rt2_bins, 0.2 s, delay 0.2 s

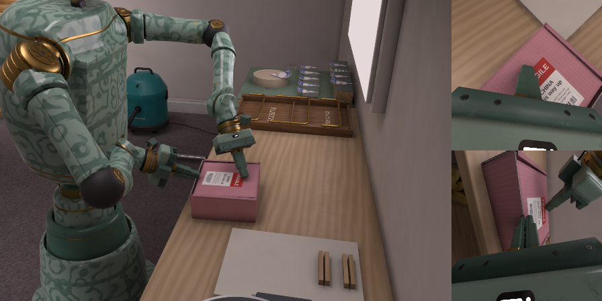R 385 -33 81, 87 31 -39, 37 12 92, 1. L 525 -14 91, 40 -52 -75, -81 -58 -3, 0. Base. Camera 671 -1103 726, -16 88 -46, 98 18 0

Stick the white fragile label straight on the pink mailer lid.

0 128 128 128 128 129 127 239 128 128 128 128 128 128 255 128 128 128
